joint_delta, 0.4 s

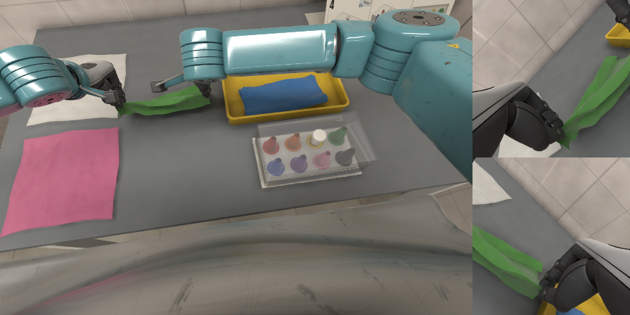R joints 78 12 -91 95 33 -85 87, 511 10 102, 3 -1 -100, 100 -1 3, 0, tips 13 32 123, 20 43 123, 7 47 123. L joints 74 55 -86 115 36 -63 67, 508 217 102, 4 0 -100, -100 9 -4, 0, tips 16 -35 124, 22 -47 125, 4 -44 124. Torso joints 332. Base. Head -9 66. Camera 118 -9 545, 40 -6 -91, -15 -99 0

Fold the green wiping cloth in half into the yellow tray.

R512503514512515485492500t505528489i498483490m498493496 L515497511505518475503500t503469486i496521489m501507496 B500500500 E500500
